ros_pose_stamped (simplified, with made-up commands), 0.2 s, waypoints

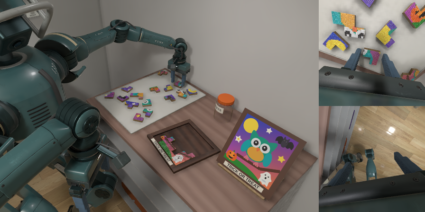R 354 -219 251, 0 0 -100, 0 -100 0, 110. L 438 612 32, 0 0 -100, -90 44 0, 55. Base. Camera 566 -532 756, -15 78 -61, 98 20 1
right_pose: {position: {x: 0.3540, y: -0.2192, z: 0.2505}, orientation: {x: -1.000, y: 0.000, z: 0.000, w: 0.001}}
right_gripper: {position: 0.1100}
left_pose: {position: {x: 0.4381, y: 0.6123, z: 0.0324}, orientation: {x: 0.527, y: -0.850, z: -0.001, w: 0.001}}
left_gripper: {position: 0.0546}
base: {forward: 0.0000, left: 0.0000, turn_left: 0.000}

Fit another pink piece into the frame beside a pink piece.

right_pose: {position: {x: 0.3539, y: -0.2192, z: 0.2506}, orientation: {x: -1.000, y: 0.000, z: 0.000, w: 0.001}}
left_pose: {position: {x: 0.4383, y: 0.6122, z: 0.0248}, orientation: {x: 0.528, y: -0.850, z: -0.001, w: 0.000}}
base: {forward: 0.0001, left: 0.0000, turn_left: 0.000}
